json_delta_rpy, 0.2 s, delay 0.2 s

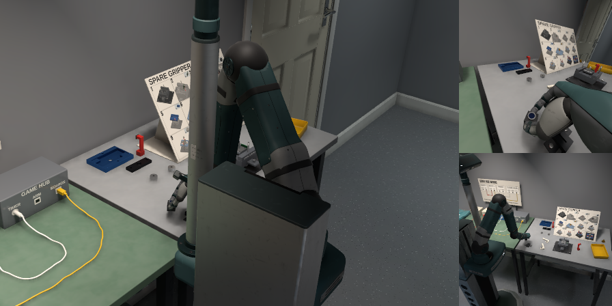R 196 463 49, -31 48 -82, 84 54 0, 9, tips 15 29 124, 16 63 125, 7 44 64. Base. Camera -895 -460 1017, 72 49 -49, 59 -81 6

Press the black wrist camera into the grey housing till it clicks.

{"arm": {"position": {"x": 15.3, "y": -2.5, "z": 24.1}, "rotation": {"roll": 0.0, "pitch": 0.0, "yaw": -1.9}, "grip": 0.00, "middle": {"middle_x": 0.0, "middle_y": 1.0, "middle_z": -0.5}}}
